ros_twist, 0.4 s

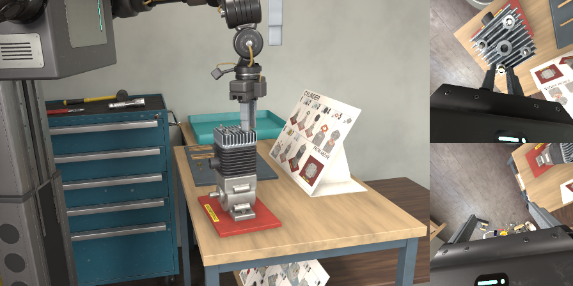R 585 -293 497, 0 0 -100, 0 100 0, 110. L 529 21 266, 0 0 -100, 45 89 0, 23. Base. Camera 567 -980 518, -12 95 -29, 99 12 -4

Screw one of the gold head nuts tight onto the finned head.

right_twist: {linear: {x: 0.000, y: 0.000, z: 0.000}, angular: {x: 0.00, y: 0.00, z: 0.00}}
right_gripper: {position: 0.110}
left_twist: {linear: {x: -0.001, y: 0.000, z: 0.000}, angular: {x: 0.00, y: 0.00, z: 0.01}}
left_gripper: {position: 0.009}
cmd_vel: {linear: {x: 0.000, y: 0.000}, angular: {z: 0.000}}
